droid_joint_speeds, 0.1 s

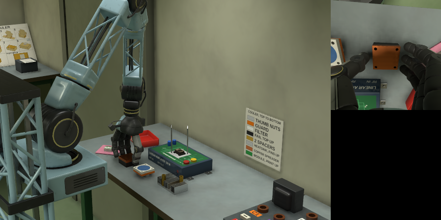R joints -4 35 27 127 -26 26 -36, 491 241 36, -7 4 -100, 5 100 4, 73, tips 0 -49 176, 30 47 178, 0 47 178, -30 47 178. Torso joints 546. Camera -611 -1433 896, 58 75 -32, 79 -61 0

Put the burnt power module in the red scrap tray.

[0.00, 0.00, 0.00, 0.00, 0.00, 0.00, 0.00, 0.50, 0.000, 0.000, 0.000, 0.000, 0.000, 0.000, 0.000, 0.000, 0.000, 0.000, 0.000, 0.000, 0.000]
